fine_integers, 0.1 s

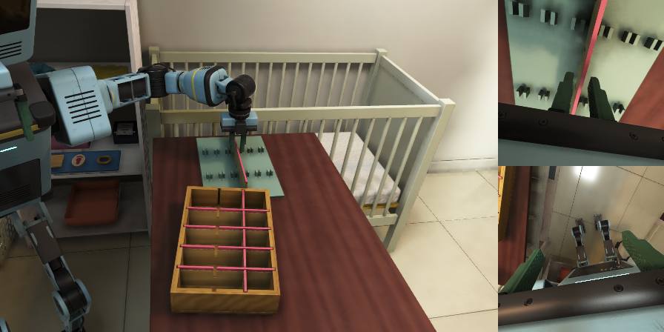R 365 21 404, 0 0 -100, 0 -100 0, 110. L 220 688 70, 1 0 -100, 51 86 0, 22. Base. Camera 1026 -36 772, -58 57 -58, 66 75 7
36504,2085,40443,-31412,5,-16,11000,21981,68782,7037,8337,30148,-15,2206,0,0,0

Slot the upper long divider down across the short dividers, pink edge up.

36498,2085,40444,-31412,5,-16,11000,21982,68787,5839,8337,30135,-1,2206,12,-8,-1
